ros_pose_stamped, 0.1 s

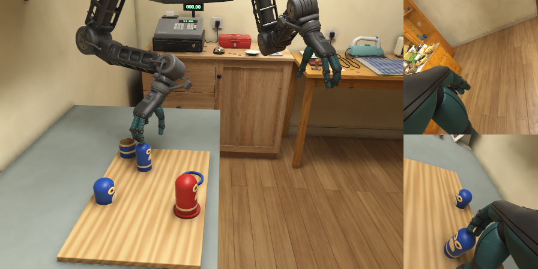R 270 -313 930, 0 1 -100, 22 -97 -1, 62, tips 15 8 124, 24 85 126, 6 85 126, -10 41 65. L 490 146 1104, 0 0 -100, -100 0 0, 96, tips 15 12 123, 21 -106 124, 4 -106 125, -13 -107 122. Base. Camera 1117 -647 1405, -75 47 -47, 52 85 1
right_pose: {position: {x: 0.2701, y: -0.3129, z: 0.9302}, orientation: {x: -0.994, y: -0.113, z: 0.002, w: 0.004}}
right_gripper: {position: 0.0618}
right_thumb: {thumb_x: 0.0151, thumb_y: 0.0083, thumb_z: 0.1245}
right_index: {index_x: 0.0237, index_y: 0.0848, index_z: 0.1256}
right_middle: {middle_x: 0.0058, middle_y: 0.0853, middle_z: 0.1256}
right_ring: {ring_x: -0.0101, ring_y: 0.0406, ring_z: 0.0651}
left_pose: {position: {x: 0.4898, y: 0.1460, z: 1.1039}, orientation: {x: -0.707, y: 0.707, z: 0.000, w: 0.000}}
left_gripper: {position: 0.0960}
left_thumb: {thumb_x: 0.0150, thumb_y: 0.0120, thumb_z: 0.1231}
left_index: {index_x: 0.0211, index_y: -0.1056, index_z: 0.1242}
left_middle: {middle_x: 0.0040, middle_y: -0.1062, middle_z: 0.1253}
left_ring: {ring_x: -0.0126, ring_y: -0.1069, ring_z: 0.1215}
base: {forward: 0.0000, left: 0.0000, turn_left: 0.000}

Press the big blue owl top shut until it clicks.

right_pose: {position: {x: 0.2669, y: -0.3066, z: 0.9202}, orientation: {x: -0.994, y: -0.113, z: 0.002, w: 0.004}}
right_thumb: {thumb_x: 0.0151, thumb_y: 0.0084, thumb_z: 0.1245}
right_index: {index_x: 0.0237, index_y: 0.0846, index_z: 0.1256}
right_middle: {middle_x: 0.0058, middle_y: 0.0861, middle_z: 0.1256}
right_ring: {ring_x: -0.0101, ring_y: 0.0408, ring_z: 0.0646}
left_pose: {position: {x: 0.4898, y: 0.1459, z: 1.1039}, orientation: {x: -0.707, y: 0.707, z: 0.000, w: 0.000}}
base: {forward: 0.0001, left: 0.0000, turn_left: 0.000}
